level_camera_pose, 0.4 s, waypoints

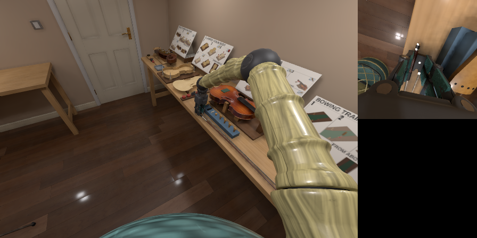R 155 707 844, -1 100 -1, 87 1 50, 27. Base. Head -5 43. Camera 706, 0 68 73, 100 0 0
R539677461499600499587501550027 B500500500 E500500

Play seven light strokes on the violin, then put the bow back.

R539677461499600499587501550000
